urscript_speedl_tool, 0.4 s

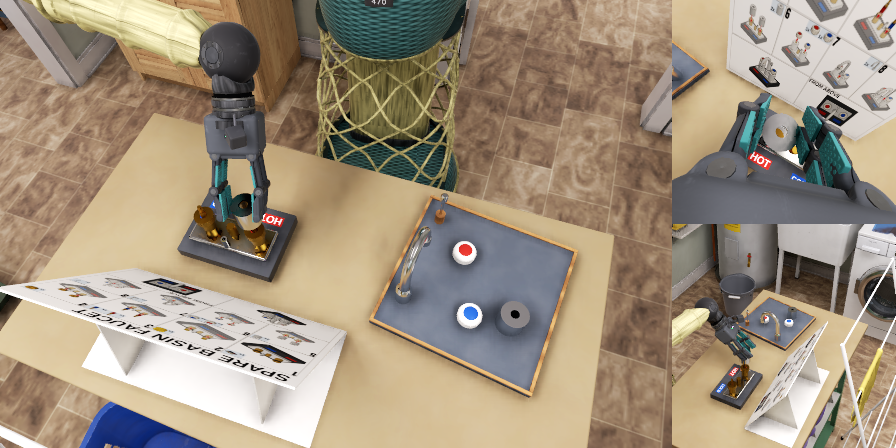R -197 664 411, -4 77 -64, -100 0 7, 44. Camera 834, -6 87 49, 100 7 0

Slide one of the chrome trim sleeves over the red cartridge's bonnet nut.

speedl(in_tool([-0.019, -0.001, 0.018, 0.00, 0.00, 0.00]), a=5)
rq_move(161)
